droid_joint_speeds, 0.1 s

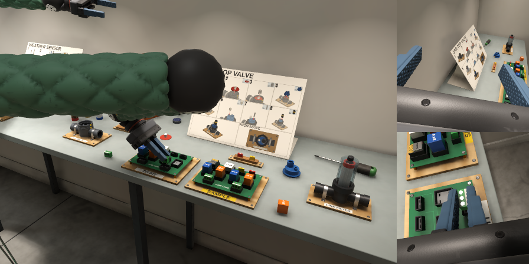R joints 94 44 -120 124 -125 112 153, 643 -297 74, 26 -72 -64, -94 -33 0, 12. L joints 120 65 -111 125 57 -11 -145, 744 156 482, 63 -76 -16, -77 -60 -21, 110. Torso joints 706. Base. Camera 137 -977 577, 62 64 -44, 72 -69 1

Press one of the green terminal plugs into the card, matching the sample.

[-0.01, 0.00, 0.00, 0.00, -0.01, 0.00, 0.00, 1.00, 0.00, 0.00, 0.00, 0.00, 0.00, 0.00, 0.00, 0.00, 0.000, 0.000, 0.000, 0.00]
